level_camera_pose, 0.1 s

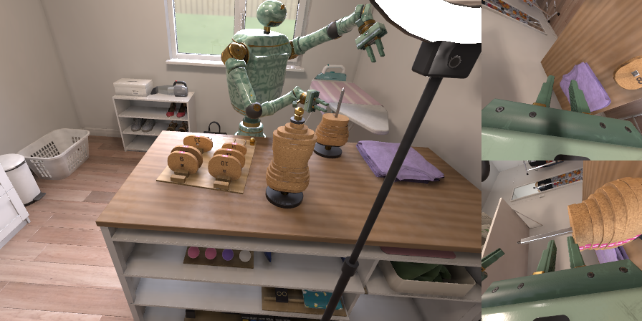R 449 422 1209, 52 2 -86, 0 100 2, 22. L 580 157 1106, 23 70 -68, -41 70 58, 29. Base. Camera 1443, 2 53 85, 100 -5 0
R612605552552502414500600502022 L645539526523570432459570558029 B500500500

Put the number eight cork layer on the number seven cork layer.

R603602547547513413499599514022
